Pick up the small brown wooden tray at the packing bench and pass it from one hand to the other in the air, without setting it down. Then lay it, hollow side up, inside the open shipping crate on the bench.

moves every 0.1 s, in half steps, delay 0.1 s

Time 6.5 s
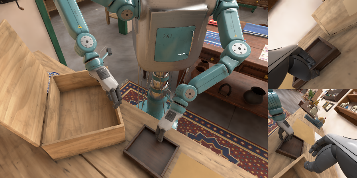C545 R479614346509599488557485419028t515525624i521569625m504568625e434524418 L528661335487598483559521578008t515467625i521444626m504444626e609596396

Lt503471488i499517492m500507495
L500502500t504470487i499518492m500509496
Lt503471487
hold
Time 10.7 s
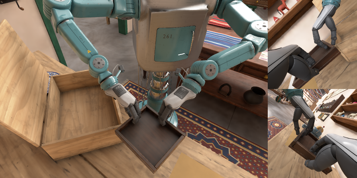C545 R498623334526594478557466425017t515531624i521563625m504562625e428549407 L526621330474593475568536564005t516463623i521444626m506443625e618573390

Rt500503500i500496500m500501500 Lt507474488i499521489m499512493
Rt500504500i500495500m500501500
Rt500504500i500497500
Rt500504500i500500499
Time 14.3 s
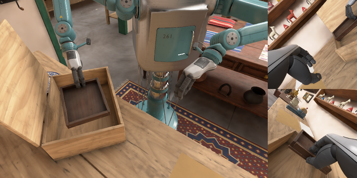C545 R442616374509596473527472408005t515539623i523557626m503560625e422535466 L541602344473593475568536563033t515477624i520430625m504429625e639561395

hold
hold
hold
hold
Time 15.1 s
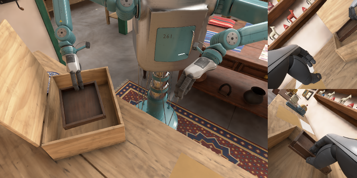C545 R439625375508597476526475407005t515539623i522558626m503560625e419543464 L541602344473593475568536563033t515477624i520430625m504429625e639561395

R501572499
R501566499
R500562500500500500500
R500556500
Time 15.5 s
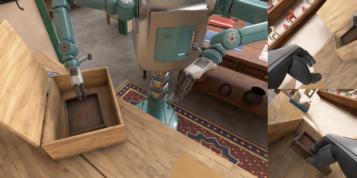C545 R439639375509597478526476406005t516539623i522558626m504560625e416553462 L541602344473593475568537563033t515477624i520430625m504429625e639561395

R500550500
R501544499500500500500
R500538500
R500534500
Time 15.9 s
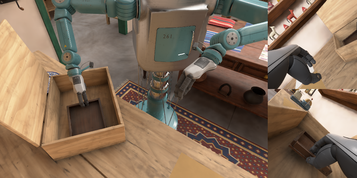C545 R439652375509597479526477406005t516539623i522557626m504559625e415565460 L541602344473593475568537563033t515477624i520430625m504429625e639561395

R500528500
R500522500
R500518500m501492496
R499514501
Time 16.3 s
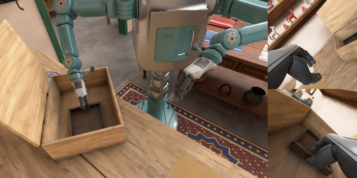C545 R439657375509597478526477406005t516538624i522557626m504558624e415570460 L541602344473593475568537563033t515477624i520430625m504429625e639561395

R500508500501500501500
hold
hold
Rt504521491i498482492m500495498
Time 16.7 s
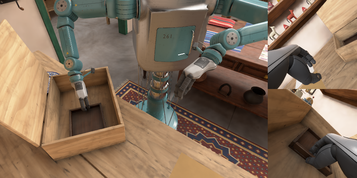C545 R439659375509597479526477406005t516538624i522556626m504558624e415571460 L541602344473593475568537563033t515477624i520430625m504429625e639561395

R499500501t501507498i499494498m500498499
R499498501t500499500i500501500m500501500
R500492500t501499500i501501500m500501500
R500476500t501498500i501502500m500502500
R500454500t500498500i500502500m500502500
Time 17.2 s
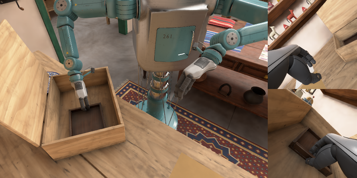C545 R439658375508597479526477406009t516535624i521558626m504559624e415570460 L541602344473593475568536563033t515477624i520430625m504429625e639561395

R500432500t500494500i500507500m500506500
R501416499t499489500i500512500m500512501
R500404500t499489500m500511501
R501396499m500506501
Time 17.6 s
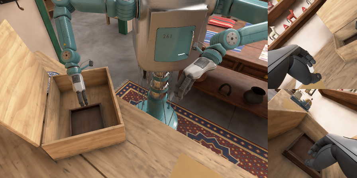C545 R439643375508597479526478406025t515528624i521567626m504568625e416553461 L541602344473593475568537563033t515477624i520430625m504429625e639561395

R503392497
R504392496
R514400489497500500500
R526410484496498498500
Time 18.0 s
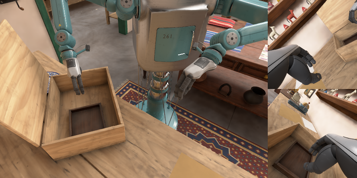C545 R439623375508597479526478406034t515523624i522571626m504571626e421536461 L541602344473593475568537563033t515477624i520430625m504429625e639561395

R529428481496498498500
R527446482496498498500
R519470488497498500500
hold
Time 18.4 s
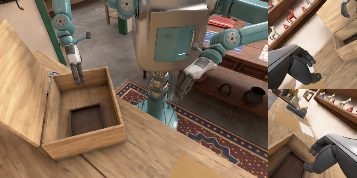C545 R446606370509597477527475407034t515522624i522571626m504571626e428523460 L541602344473593475568537563033t515477624i520430625m504429625e639561395

hold
R497500500
hold
hold
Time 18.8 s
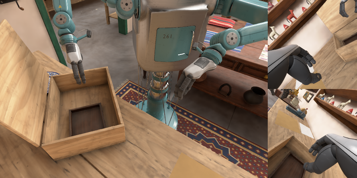C545 R446606370509597477528475407034t515522624i522571626m504571626e428523460 L541602344473593475568536563033t515477624i520430625m504429625e639561395

R500500500
hold
hold
hold
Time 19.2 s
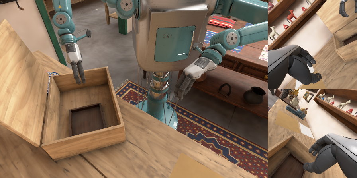C545 R446606370509597476528475407034t515522624i522571626m504571626e428523460 L541602344473593475568537563033t515477624i520430625m504429625e639561395

hold
hold
hold
hold
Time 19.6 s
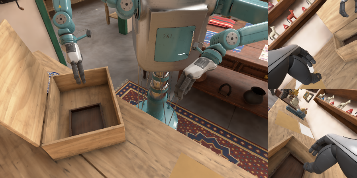C545 R446606370509597476528475407034t515522624i522571626m504571626e428523460 L541602344473593475568537563033t515477624i520430625m504429625e639561395

done
